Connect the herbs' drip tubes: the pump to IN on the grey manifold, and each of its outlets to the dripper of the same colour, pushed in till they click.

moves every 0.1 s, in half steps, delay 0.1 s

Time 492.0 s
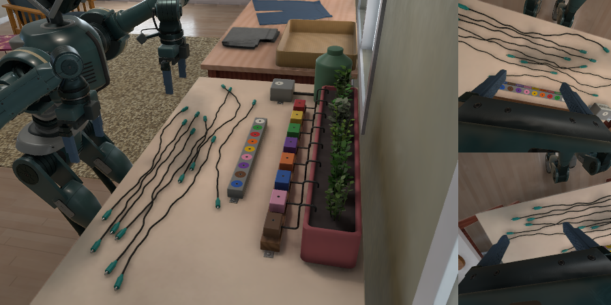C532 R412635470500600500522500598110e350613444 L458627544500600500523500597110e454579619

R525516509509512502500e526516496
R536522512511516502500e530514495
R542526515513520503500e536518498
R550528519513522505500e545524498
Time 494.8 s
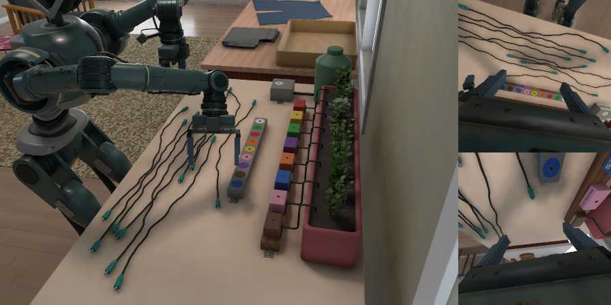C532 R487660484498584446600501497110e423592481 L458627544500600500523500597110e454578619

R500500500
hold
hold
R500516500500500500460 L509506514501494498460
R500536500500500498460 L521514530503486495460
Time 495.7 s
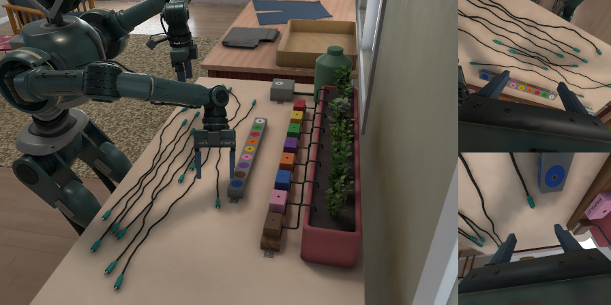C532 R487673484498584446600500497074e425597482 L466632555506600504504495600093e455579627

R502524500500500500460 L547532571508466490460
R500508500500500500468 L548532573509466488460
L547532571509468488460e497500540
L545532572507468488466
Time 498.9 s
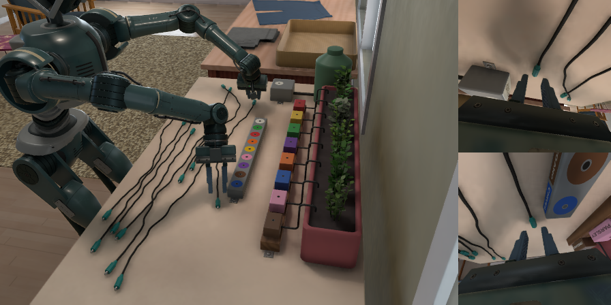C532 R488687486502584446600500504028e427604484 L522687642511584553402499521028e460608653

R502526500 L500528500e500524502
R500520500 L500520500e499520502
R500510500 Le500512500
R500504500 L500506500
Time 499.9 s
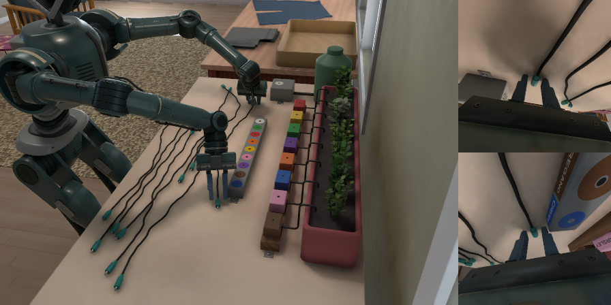C532 R488691486503584446600500505028e428608485 L522691642511584553402500521028e460613653

R500500500
Re500506498
R500500500498500500472 L500500500500500500472
hold
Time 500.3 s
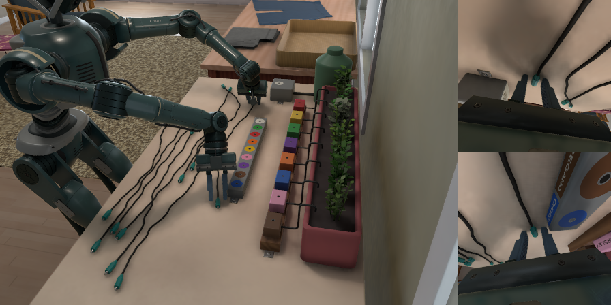C532 R488692486503584446600500505028e428610484 L522691642511584553402500521028e460613653

hold
hold
hold
L500500500
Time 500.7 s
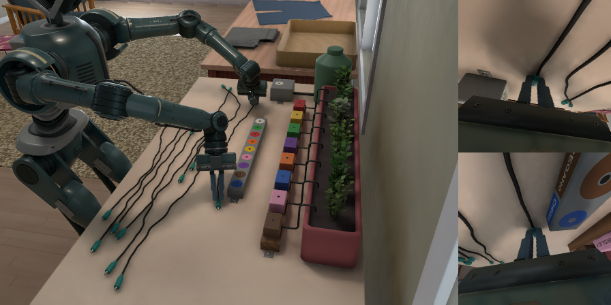C532 R488691486503583445600500505007e428610484 L522691642511584553402500521013e460613653

R500498500502500500500 L500498498
R499488504503502497500 L499486494498500499500
R500472510505504495500 L497472488496498499500
R503456514506508492500 L497456476489496498500
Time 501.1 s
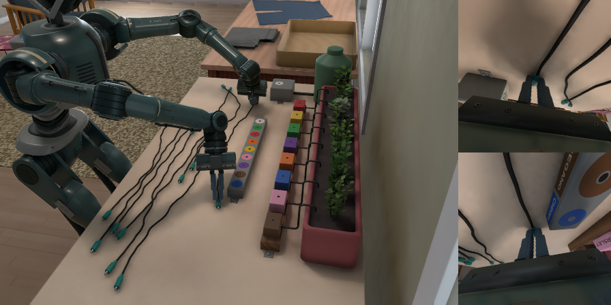C532 R488690486503584446600499505007e427609483 L522690641511584553402500521012e460612653

R506448515510512490500 L496448464485494497500
R511446512515516484500 L493446450481492496500
R515446505518520481500 L492448440476490495500
R519448504520520481500 L491448436474488496500
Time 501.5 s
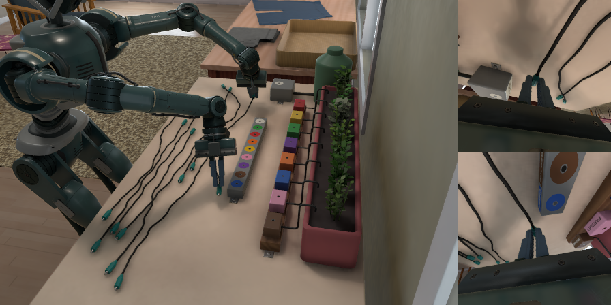C532 R489680489506588452599491496007e425603480 L521680634511589544401504517012e459607655

R521448501522520479500 L493450434474488494500
R521450501522522479500 L493450432474488494500
R521450501520522479500 L493450432472488494500
R523452501520520479500 L493454432472490494500
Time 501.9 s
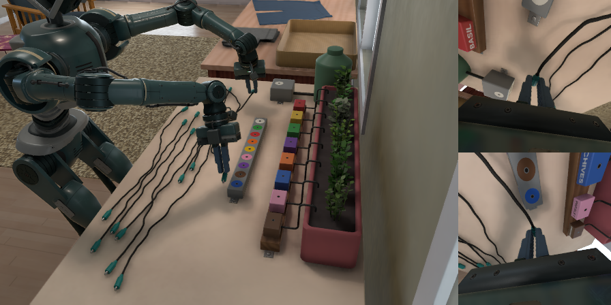C532 R494668489513593465595478477007e421599475 L519669620512595527401511506012e459602656

R522454499520520479500 L493460434474490496500
R525462492520522479500 L495466433474488496500
R526472490522522479500 L495476433474488494500
R528478487522522479500 L495484433472490494500
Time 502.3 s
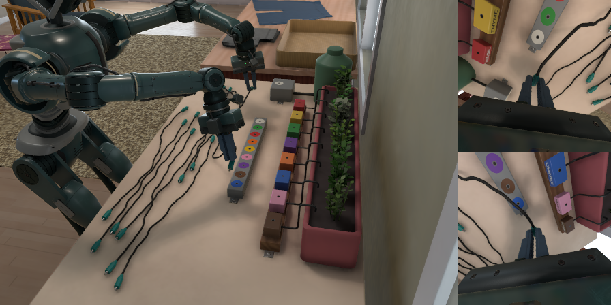C532 R499658488523594476585468458007e418597472 L517659605514599509401515495012e458600656

R527480485520520479500 L495488433472490494500
R527480485520520479500 L495488435474488494500
R525480486520520479500 L495486435474488494500e501498496
R527480485520522479500 L495484433474490494500e501498496
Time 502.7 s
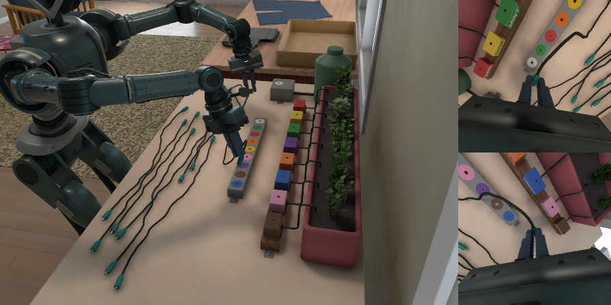C532 R505654485535593486572464440007e415598468 L516656591519598490403517484012e459601655

R527478485520522479500 L495484433474490494500e501500496
R529478483522522479500 L495486433472488496500
R527478484522520479500 L495486435472488496500
R527478484520520479500 L495484435474490494500
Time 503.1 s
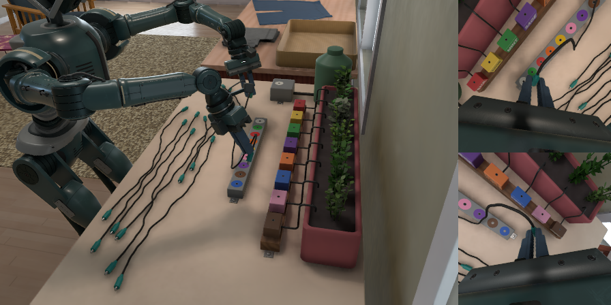C532 R511649482548588493554465424007e412599465 L515653576525593473406517472012e459600654

R527478484520522479500 L495484435474490494500
R529478483520522479500 L495484435472490494500
R529478483520520479500 L495484435474488494500
R527476484520520479500 L495484435474488494500
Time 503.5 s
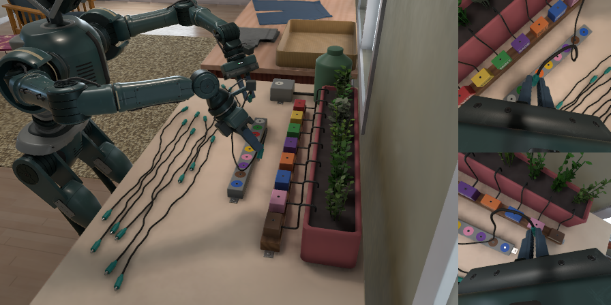C532 R517644478560580498536470411007e411601463 L514649562531585457409514461012e460602652

R527478482522522479500 L493484436474490494500
R527486484522522479500 L496490439474490494500
R525498486518520479500 L497502443474490494500
R524524486516520482500 L496528448476490493500
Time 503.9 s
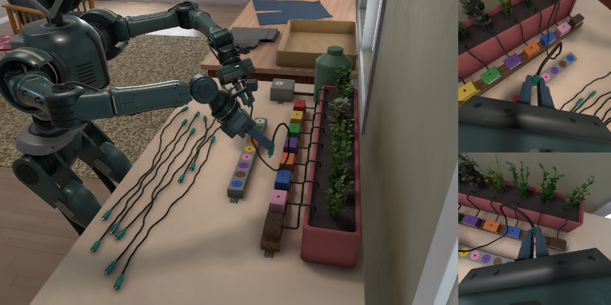C532 R523640474572570499517481403007e410603462 L513646548539574445413509451012e461604648

R520550487516518482500 L497552453478490495500
R518570490516518482500 L496570456479492497500
R517576492515516484500e504538501 L497578462481492496500e502564481
R513572495511512487500e507536504 L497574470485494495500e499564480
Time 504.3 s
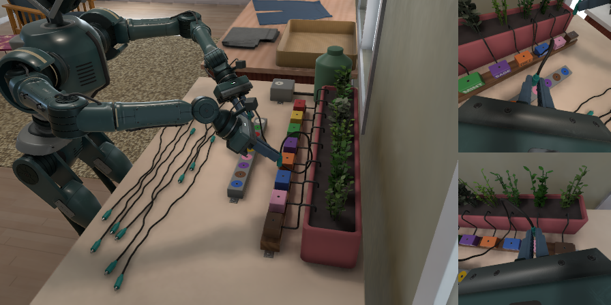C532 R527649472580560496501492400007e409609461 L512656537545562436417503444012e462613643

R509562494508508492500 L497562480489494496500e496560484
R503546497505504495500 L498542490493496497500
R502526500 L500526498
R500512500500502500500 L502512500
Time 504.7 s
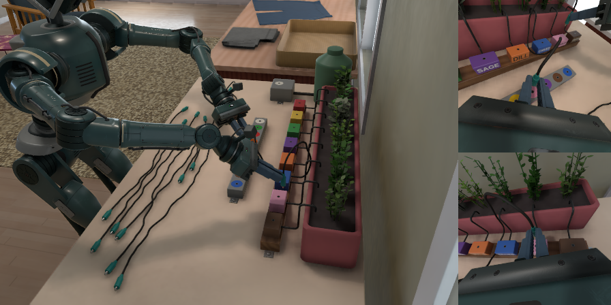C532 R529663471584554495494499400007e411617462 L511669532550555433419500441012e462625640

L502504500
hold
hold
hold
R500486500
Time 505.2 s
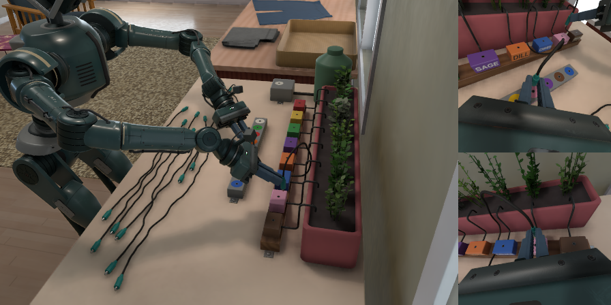C532 R529665471584554494493499400007e411618463 L512671532550555433420500441012e462627640

R498472499500498502500
R486462493496494507500
R475462487491490514500
R465468481487486522500
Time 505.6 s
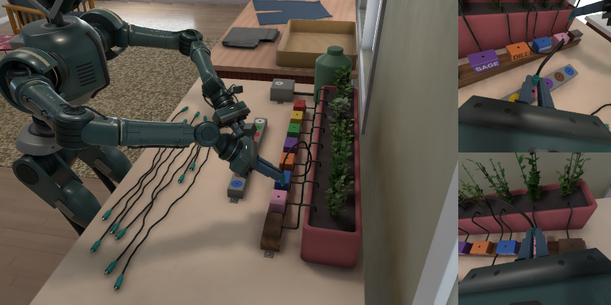C532 R528659470583556495495498400007e410614461 L512671532550555433420500441012e462627640

R458474477484482526500
R453478476484480528500
R453482476484478528500
R453494476482480527500
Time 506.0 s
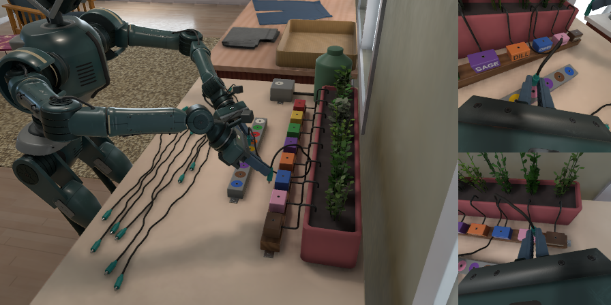C532 R520653465572570497509487401006e406608458 L512671532550555433420500441012e462627640

R455506475482480527500
R455516475482480527500
R457520473482480527500
R455522473482482527500
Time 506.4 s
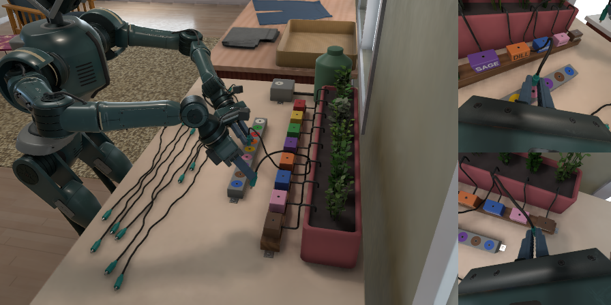C532 R510654460557582497528478407006e403605457 L512671532550555433420500441012e462627640

R455522473482482529500
R455520473484480528500e500490502
R455520473484480526500e502486501
R455520473482482527500e500490502
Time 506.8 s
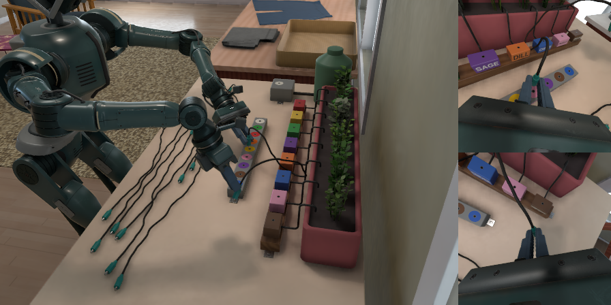C532 R500658454539592493546473415007e403604457 L512671532550555433420500441012e462627640

R455520473482482527500
R457518473482480527500
R454518472482480527500
R454518472482480529500
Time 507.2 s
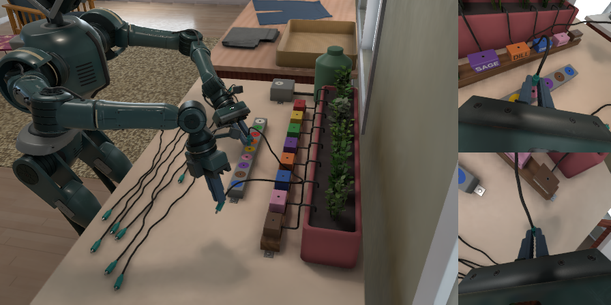C532 R490663448522596484563473427007e403602457 L512671532550555433420500441012e462627640

R454518472482482529500
R457518473484482526500
R456518471484482526500
R456522471482482527500
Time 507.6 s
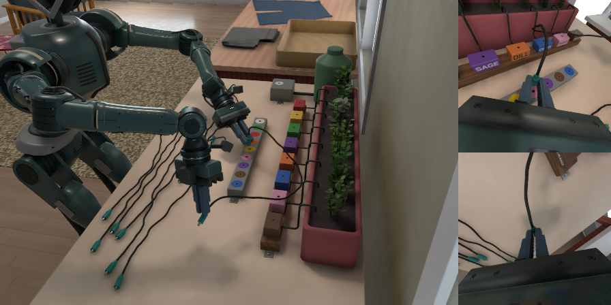C532 R480667442505596473578479441007e403602457 L512671532550555433420500441012e462627640

R459528473482480527500
R464544476482480527500
R468560479484482526500
R475566481483482524500
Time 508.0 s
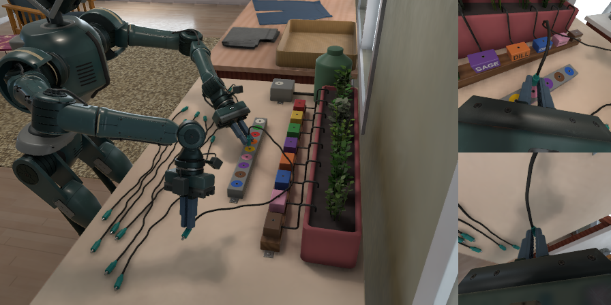C532 R471673436491591460589489455007e403604457 L512671532550555433420500441012e462627640

R480562484487484522500
R485552489491490514500
R493540496496496507500
R498528499
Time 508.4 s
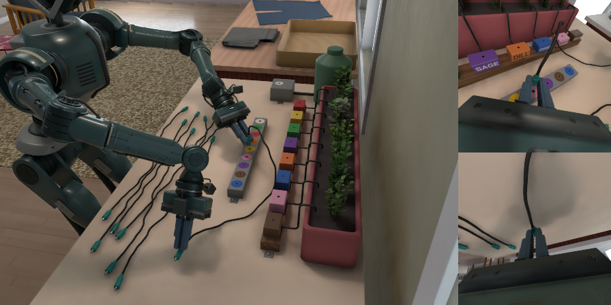C532 R466687433482585450594500466007e407610459 L512671532550555433420500441012e462627640

R500520500
hold
R500504502
hold
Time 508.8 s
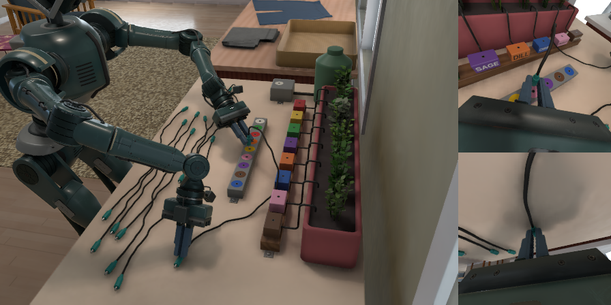C532 R466691433481584449594501466007e408612460 L512671532550555433420500441012e462627640

hold
R500504500500500500515
R500506500
R499510494
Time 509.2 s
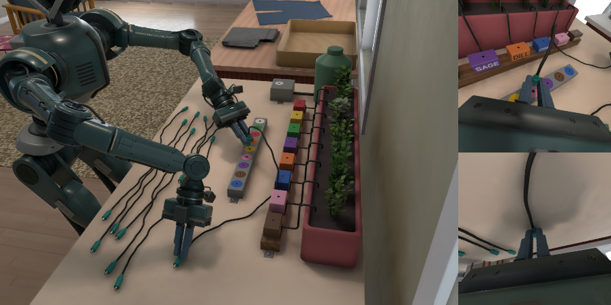C532 R466692433481584449594500466013e408612460 L512671532550555433420500441012e462627640

R497510488
R495510487
R495510489
hold
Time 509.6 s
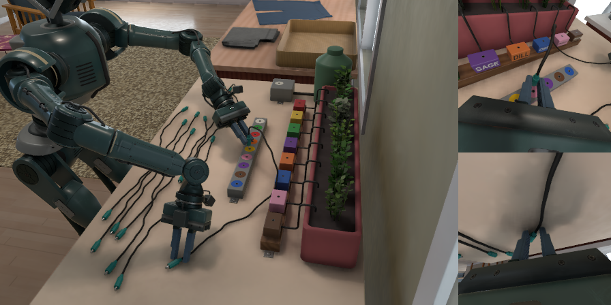C532 R466693431481584449594500466022e408613460 L512671532550555433420500441012e462627640

hold
R495502495502516500500
R492498494502530500500
R492498492500536500500
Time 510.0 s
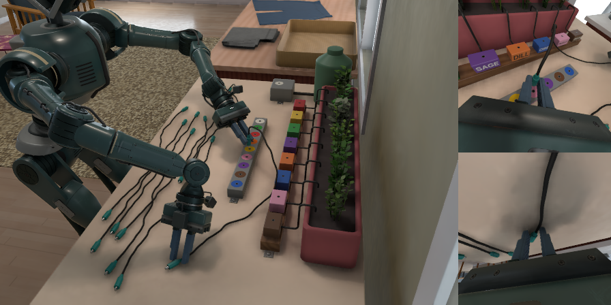C532 R465693430477584451591501459021e409614461 L512671532550555433420500441012e462627640

R492498492500538500500
R490500494500538500500
R490500494500534498500
R495500497500520498500
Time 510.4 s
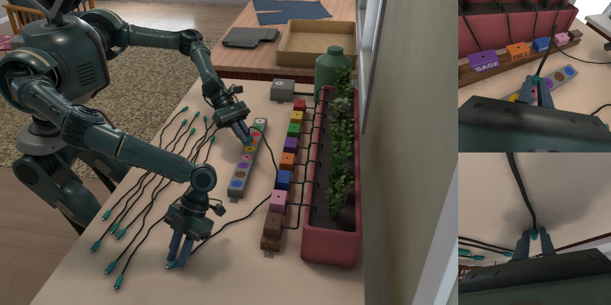C532 R463693429464584459576501435022e413618465 L512671532550555433420500441012e462627640

hold
R500500500
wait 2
R500500498
R499500496499500502479
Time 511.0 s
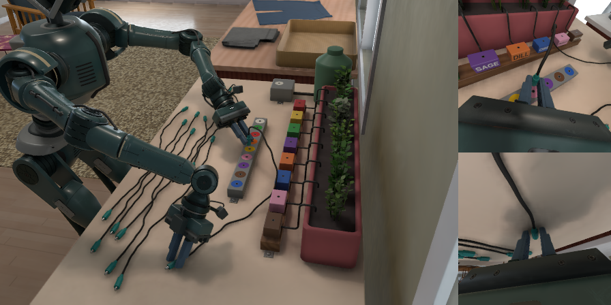C532 R462693428463584461572500431022e415619466 L512671532550555433420500441012e462627640

hold
R500500500500500500500
hold
R500498502
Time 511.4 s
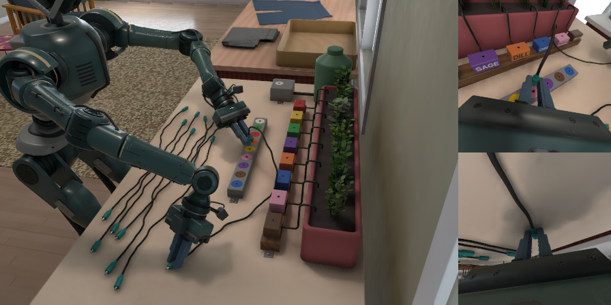C532 R462693428462584461572500431013e415619467 L512671532550555433420500441012e462627640

R503486505501500498500
R508470508503502495500
R518452514504504489500
R528440522507508484500
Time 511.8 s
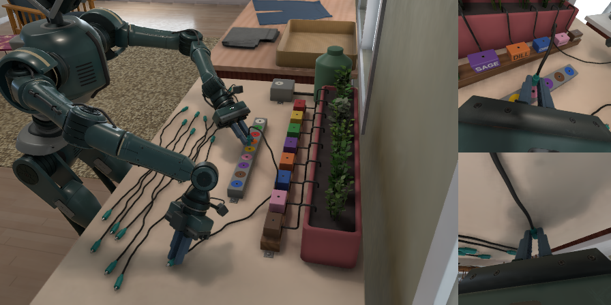C532 R463690429464585462572500431013e414617465 L512671532550555433420500441012e462627640

R538432530509510477500
R543434535510512473500
R550432538512514471500
R552432539514514470500
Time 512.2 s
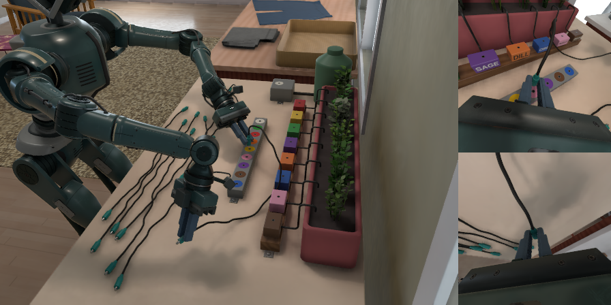C532 R471676435476592469566492425013e412609463 L512671532550555433420500441012e462627640

R552434537513514468500
R551440535513514466500e491468496
R551452533513514468500
R551462533513514468500
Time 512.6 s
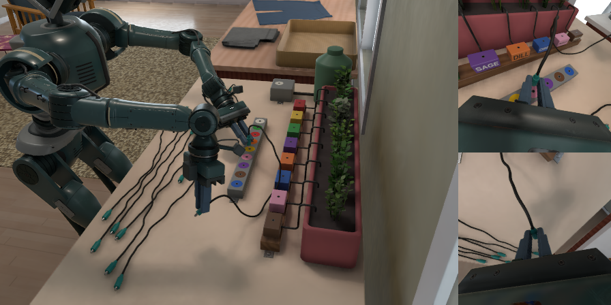C532 R482662443496598480555486418013e410602463 L512671532550555433420500441012e462627640

R550472531513516468500
R550476530513516468500
R550478531513514468500
R550478530511514469500
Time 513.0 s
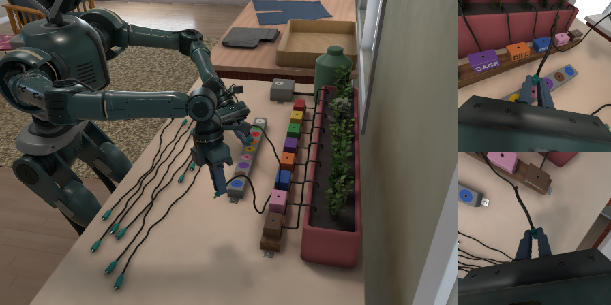C532 R494655450517598489541483410013e409600462 L512671532550555433420500441012e462627640

R549476528511514469500
R549474528513514466500
R548476530513514466500
R548474530513514468500
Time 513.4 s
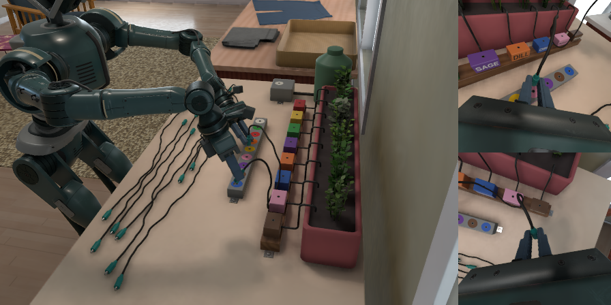C532 R505649456540592495526483405013e407601461 L512671532550555433420500441012e462627640

R549472528513514468500
R551474527511514469500
R549478526511514469500
R545488527511514469500
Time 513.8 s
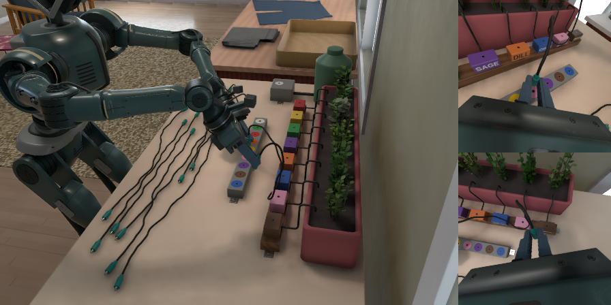C532 R515644463560580497512488402013e407602460 L512671532550555433420500441012e462627640

R540512524512514471500
R537540520510512473500
R533566517509510477500
R526580515508508480500
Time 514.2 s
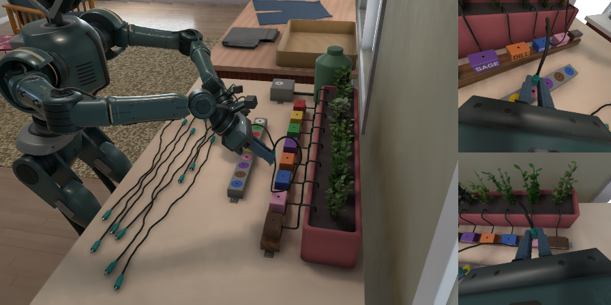C532 R524646468576565497500495400013e408606461 L512671532550555433420500441012e462627640

R521578512506508482500
R514568507505506487500
R509548504e508524508
R504528501e506508507
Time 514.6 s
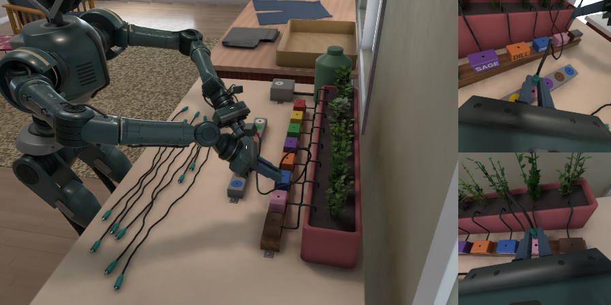C532 R529662471583555495494500400013e411615462 L512671532550555433420500441012e462627640

R500512500
R498504499500502500500
hold
hold
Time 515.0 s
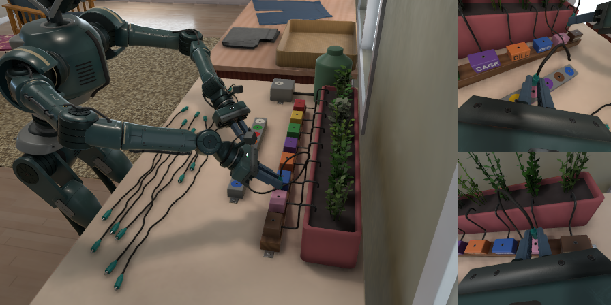C532 R529666471584555495494501400013e411617463 L512671532550555433420500441012e462626640

hold
hold
hold
hold
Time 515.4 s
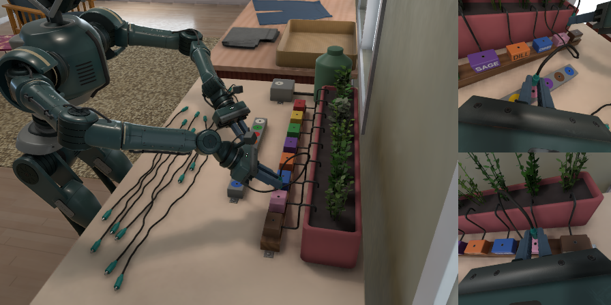C532 R529666471583555495494500400013e411617463 L512671532550555433420500441012e462627640

hold
R500506502 L498508500
R501512506500500498500 L496516499498500500500
R502520510 L493524497
R500524510 L493526496498500499500
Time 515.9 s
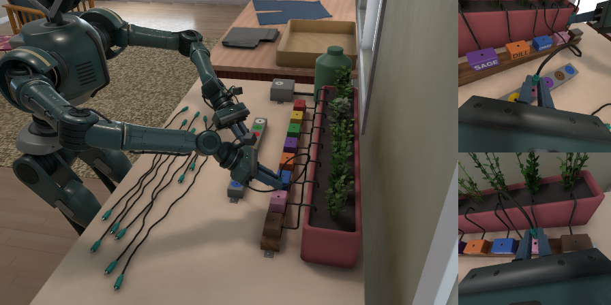C532 R529668471584554495494500400013e412618463 L511673532550554432420500441012e461628640

R500520508 L493524497
R499518506 L496520499
R500516502 L500516498
R500516500 L500514500
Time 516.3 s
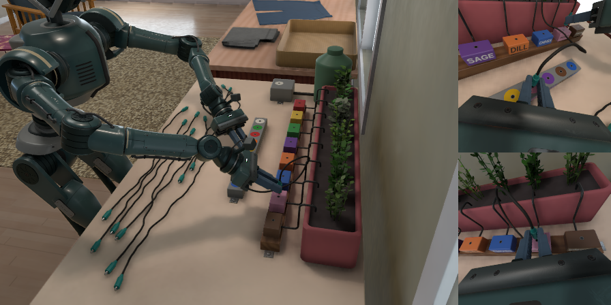C532 R529672473584554495494500400013e412621464 L510678532550553432420500441012e460633640

R500514500 L500512500
R500512500499500502500 L500512500502500501500
R501518498499500504500 L498518499505500503500
R501524496501500506500 L498522499
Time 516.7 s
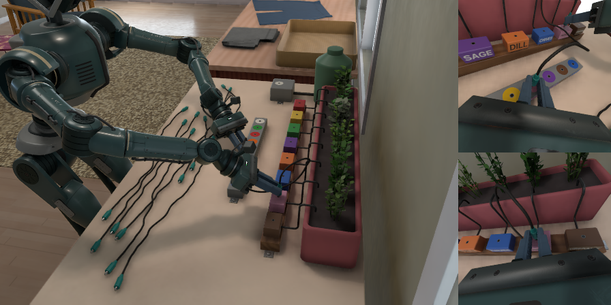C532 R529674473584554495494500400013e412622465 L510680531550553432419500441012e460634639

R498528500 L499526502503500505500
R497532505499500506500 L502530508
L499526506505502505500
R500530500 L499526502
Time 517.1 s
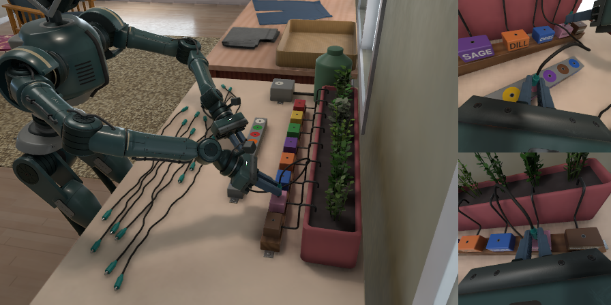C532 R529674473584554495494500400013e413622465 L510681532550553432419499441012e460635639

hold
R502524500
L499524502
hold
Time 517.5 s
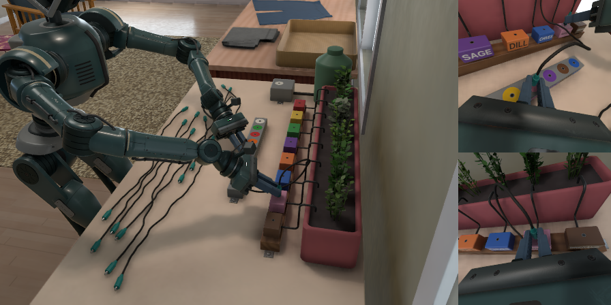C532 R529675473584555495494500400013e413622465 L510681532550553432419500441012e460635639

R502526500 L499526502
R500534498499500506500 L497534503
R498542499500500508500 L495542505508498506500e503500493
R498548499e508506508 L495546505e503498493
